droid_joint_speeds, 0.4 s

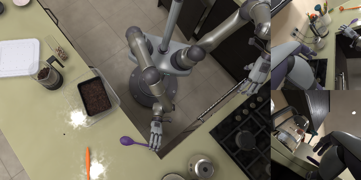R joints -39 75 87 25 -90 -28, 658 130 8, 95 10 -30, 30 3 95, 58, tips 17 14 137, 26 89 138, 5 87 138, -15 88 134. L joints -11 -27 91 -23 81 1, 235 412 333, 0 0 -100, -100 0 0, 106, tips 17 12 136, 28 -115 137, 6 -116 138, -18 -116 134. Camera 676 12 1228, -25 -8 -96, -31 95 0

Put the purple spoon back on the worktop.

[0.00, 0.00, 0.00, 0.00, 0.00, 0.00, 0.00, 0.000, -0.043, -0.001, 0.003, 0.039, 0.001, 0.000, 0.053, -0.002, -0.005, 0.049, -0.001, 0.00, 0.00, 0.00, 0.00, 0.00, 0.00, 0.00, 0.000, 0.000, 0.000, 0.000, 0.000, 0.000, 0.000, 0.000, 0.000, 0.000, 0.000, 0.000]
